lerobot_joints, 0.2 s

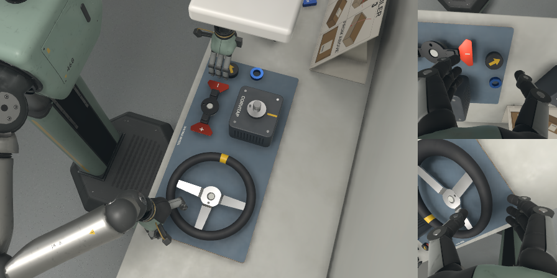R joints 35 67 -49 126 -74 -27 -99, 427 -273 96, 24 15 -96, -56 -79 -27, 72, tips 0 -46 145, 23 43 146, 0 43 146, -23 43 146. L joints 94 54 -113 122 -71 -8 65, 418 255 115, 1 -1 -100, 2 100 -1, 100, tips 0 62 145, 23 -56 147, 0 -56 146, -23 -56 146. Torso joints 816. Base. Camera 657 -436 1283, -16 33 -93, 94 32 -5
{"right_j1.pos": 34.8, "right_j2.pos": 66.9, "right_j3.pos": -49.2, "right_j4.pos": 125.8, "right_j5.pos": -74.0, "right_j6.pos": -26.8, "right_j7.pos": -99.5, "right_grip.pos": 57, "right_thumb_x.pos": 0.0, "right_thumb_y.pos": -46.3, "right_thumb_z.pos": 145.2, "right_index_x.pos": 23.0, "right_index_y.pos": 43.5, "right_index_z.pos": 146.3, "right_middle_x.pos": 0.0, "right_middle_y.pos": 43.5, "right_middle_z.pos": 146.3, "right_ring_x.pos": -23.0, "right_ring_y.pos": 43.5, "right_ring_z.pos": 146.3, "left_j1.pos": 94.4, "left_j2.pos": 54.1, "left_j3.pos": -113.0, "left_j4.pos": 122.1, "left_j5.pos": -71.1, "left_j6.pos": -8.3, "left_j7.pos": 64.7, "left_grip.pos": 79, "left_thumb_x.pos": 0.0, "left_thumb_y.pos": 61.8, "left_thumb_z.pos": 144.9, "left_index_x.pos": 23.0, "left_index_y.pos": -56.1, "left_index_z.pos": 146.5, "left_middle_x.pos": 0.0, "left_middle_y.pos": -56.0, "left_middle_z.pos": 146.4, "left_ring_x.pos": -23.0, "left_ring_y.pos": -56.1, "left_ring_z.pos": 146.5, "t1.pos": 816.2, "forward.pos": 0.0, "left.pos": 0.0, "turn_left.pos": 0.0}

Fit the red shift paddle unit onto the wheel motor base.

{"right_j1.pos": 34.9, "right_j2.pos": 66.9, "right_j3.pos": -49.1, "right_j4.pos": 125.9, "right_j5.pos": -74.2, "right_j6.pos": -26.7, "right_j7.pos": -99.3, "right_grip.pos": 57, "right_thumb_x.pos": 0.0, "right_thumb_y.pos": -46.0, "right_thumb_z.pos": 145.2, "right_index_x.pos": 23.0, "right_index_y.pos": 43.8, "right_index_z.pos": 146.3, "right_middle_x.pos": 0.0, "right_middle_y.pos": 43.8, "right_middle_z.pos": 146.3, "right_ring_x.pos": -23.0, "right_ring_y.pos": 43.8, "right_ring_z.pos": 146.3, "left_j1.pos": 96.2, "left_j2.pos": 48.6, "left_j3.pos": -114.1, "left_j4.pos": 123.1, "left_j5.pos": -70.9, "left_j6.pos": -7.3, "left_j7.pos": 53.6, "left_grip.pos": 79, "left_thumb_x.pos": 0.0, "left_thumb_y.pos": 60.1, "left_thumb_z.pos": 144.9, "left_index_x.pos": 23.0, "left_index_y.pos": -56.9, "left_index_z.pos": 146.4, "left_middle_x.pos": 0.0, "left_middle_y.pos": -56.4, "left_middle_z.pos": 146.3, "left_ring_x.pos": -23.0, "left_ring_y.pos": -56.9, "left_ring_z.pos": 146.4, "t1.pos": 815.1, "forward.pos": 0.1, "left.pos": -0.1, "turn_left.pos": 0.0}
